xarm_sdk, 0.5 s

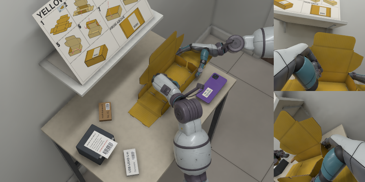R 816 -151 36, 1 95 -32, 100 -1 1, 119, tips 24 -11 151, 31 139 148, 7 138 150. L 817 5 120, 43 -60 -68, -90 -28 -33, 0, tips 29 -55 100, 26 -60 154, 8 -54 93. Base. Camera 323 661 1338, 38 -37 -85, -75 -66 -5
right.set_servo_cartesian([815.6, -151.3, 36.2, 179.0, -71.5, 90.3])
right.set_gripper_position(850)
right.move_thumb(23.5, -10.8, 151.4)
right.move_index(30.6, 138.8, 148.2)
right.move_middle(6.8, 138.0, 149.9)
left.set_servo_cartesian([816.8, 5.3, 120.4, -154.3, -41.4, -90.2])
left.set_gripper_position(0)
left.move_thumb(29.2, -54.8, 99.7)
left.move_index(26.0, -60.5, 153.9)
left.move_middle(8.2, -54.2, 93.1)
base.move(0.0, 0.0, 0.0)

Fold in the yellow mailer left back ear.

right.set_servo_cartesian([816.6, -151.3, 33.3, 179.6, -71.6, 89.9])
right.set_gripper_position(813)
right.move_thumb(18.5, 12.3, 154.5)
right.move_index(29.7, 124.7, 153.2)
right.move_middle(6.8, 123.8, 152.8)
left.set_servo_cartesian([833.4, 7.3, 131.7, -152.4, -44.6, -90.0])
left.move_thumb(29.2, -55.3, 99.8)
left.move_index(26.1, -59.4, 153.7)
left.move_middle(8.1, -54.2, 93.4)
base.move(0.2, 0.1, 0.0)
